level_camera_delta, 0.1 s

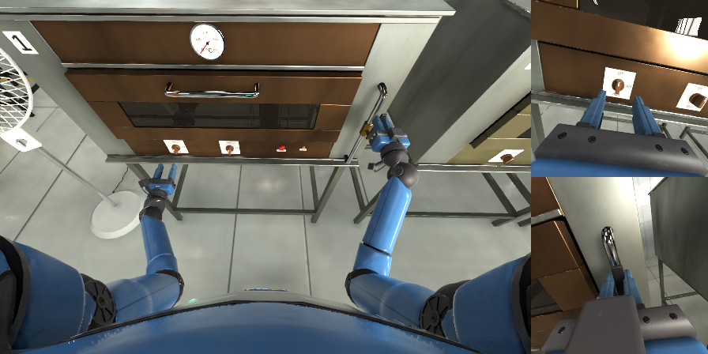R 388 488 552, 2 0 100, 100 7 -2, 18. L -416 724 529, 2 0 100, 100 0 -2, 47. Camera 1734, 0 83 55, 100 0 0

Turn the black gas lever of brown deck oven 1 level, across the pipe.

R512501499500500518482 L500500500
